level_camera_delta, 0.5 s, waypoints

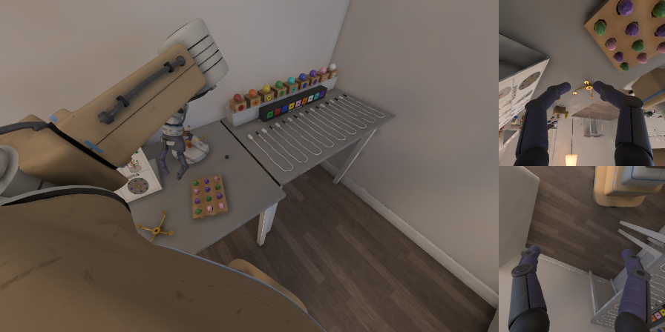R 486 285 -8, 0 100 0, -85 0 53, 126, tips 0 -74 146, 0 74 147. L -272 468 356, -19 89 -42, 91 0 -41, 35, tips 0 26 146, 0 -25 147. Base. Head 32 50. Camera 587, 0 77 64, 100 0 0

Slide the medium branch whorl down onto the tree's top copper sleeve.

R499500500500500500500 L466540379500411500500t500500500i500500500 B500500500 E499500
